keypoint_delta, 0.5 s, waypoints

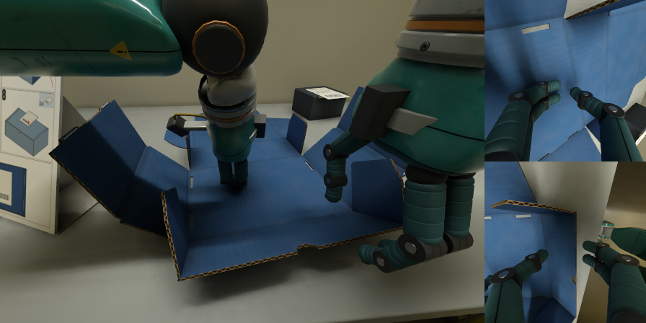R 119 158 128, -1 100 5, 22 5 -97, 53, tips 0 -35 145, 12 34 147, -12 35 147. L -7 199 276, 5 88 47, 9 -47 88, 13, tips 0 16 145, 12 -15 147, -12 -15 147. Base. Head -7 35. Camera 1044, 0 57 82, 100 0 0

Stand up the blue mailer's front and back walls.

R497524505503499490494501524t500509500i500490500m500491500 L500512499500493514497508483t500500500i500483505m500484504 B500500500
